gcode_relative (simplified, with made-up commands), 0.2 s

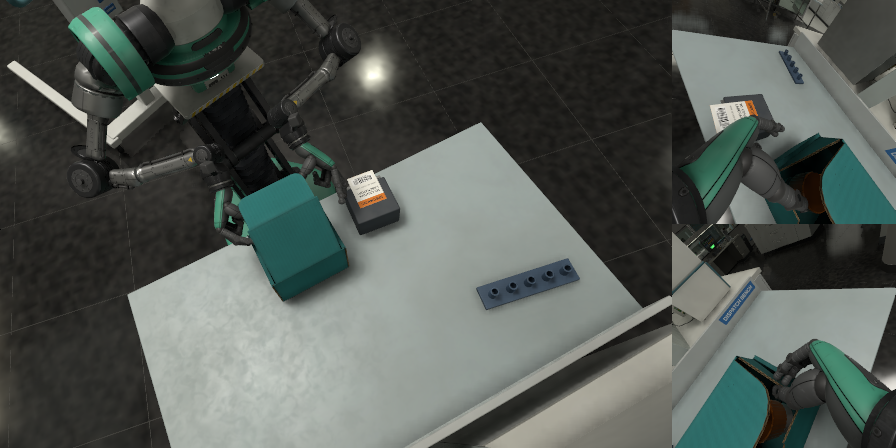R 478 -224 162, 83 29 -48, 14 -93 -33, 4, tips 16 35 125, 24 54 125, 6 54 126, -10 42 58, -21 41 53. L 510 -40 165, 55 -68 -49, -60 -73 33, 96, tips 15 12 123, 24 -106 124, 7 -106 125, -10 -41 66, -21 -39 60. Base. Camera 992 -304 1099, -38 23 -89, 67 74 -9

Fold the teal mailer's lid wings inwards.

T1 G91 G1 X0.0 Y0.0 Z0.0 A0.0 B0.0 C0.0 S0.0
T2 G91 G1 X18.3 Y30.8 Z2.5 A-0.2 B0.4 C-9.2 S96.0
